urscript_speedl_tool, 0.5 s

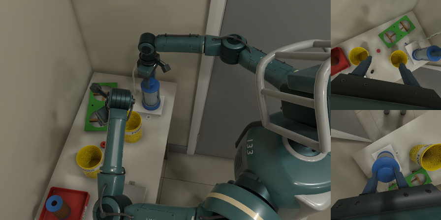R -57 928 773, 1 100 -2, -40 -1 -92, 43. L -182 838 543, -28 90 32, 76 0 65, 76. Base. Camera 1106, 1 83 56, 100 -1 0

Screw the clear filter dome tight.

speedl(in_tool([-0.001, -0.001, 0.001, 0.00, 0.02, 2.10]), a=5) # right
rq_move(178) # right
speedl(in_tool([0.000, 0.000, 0.000, 0.00, 0.00, 0.00]), a=5) # left
rq_move(78) # left
set_base([0.000, 0.000, 0.000])
